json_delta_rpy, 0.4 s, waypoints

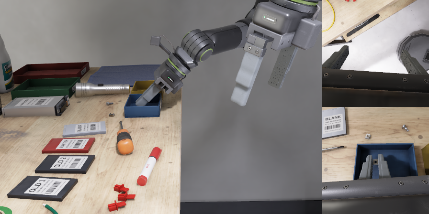R 427 -499 28, 56 -47 -68, -64 -76 1, 11. L 598 -6 191, 10 -31 -95, -98 -18 -4, 110. Camera 1096 345 356, -63 -72 -30, -74 67 -5

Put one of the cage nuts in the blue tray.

{"right": {"position": {"x": 0.0, "y": 0.0, "z": -10.0}, "rotation": {"roll": 0.1, "pitch": 0.0, "yaw": 0.0}, "grip": 0.24}, "left": {"position": {"x": -0.3, "y": -0.2, "z": 0.2}, "rotation": {"roll": -0.1, "pitch": -0.1, "yaw": 0.0}}}
